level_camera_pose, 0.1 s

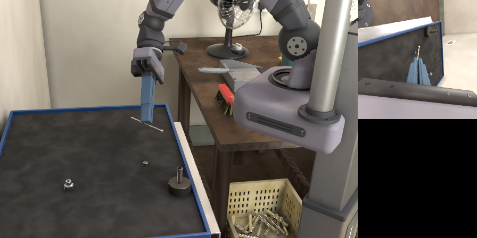R -66 543 1052, -1 68 -73, -25 -71 -66, 2. Camera 634, 1 46 89, 100 -3 0
R484636513499568427475429434002

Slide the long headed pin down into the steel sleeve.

R487633506498563423505423437000
